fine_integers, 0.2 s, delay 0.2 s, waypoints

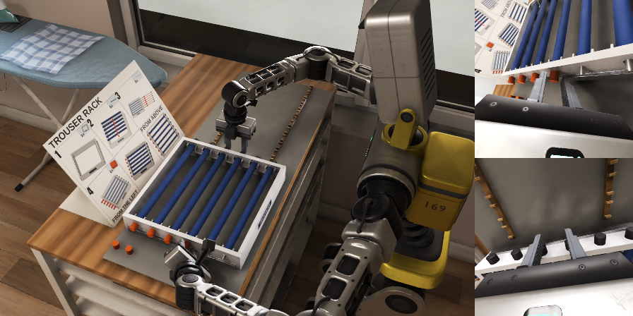R 503 -71 56, 0 0 -100, -100 1 0, 42. L 474 322 60, 48 -73 -48, -71 0 -71, 28. Base. Camera 67 906 1063, 29 -65 -70, -92 -39 -2
50308,-7074,5631,-22155,22268,-38,4159,47446,32230,6030,15295,-21994,15885,2791,0,0,0

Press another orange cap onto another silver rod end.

50261,-6945,5709,-22114,22173,-167,4159,47322,34567,6830,13859,-24843,14933,2791,-61,9,2
